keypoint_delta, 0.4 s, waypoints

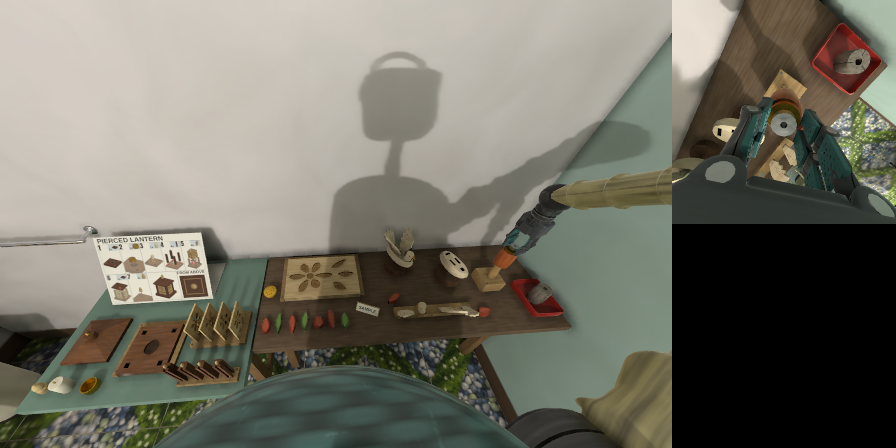R 692 655 569, -1 100 1, 37 2 -93, 40. Camera 917, 0 69 73, 100 0 0

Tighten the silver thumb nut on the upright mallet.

R501501501487499457511499542
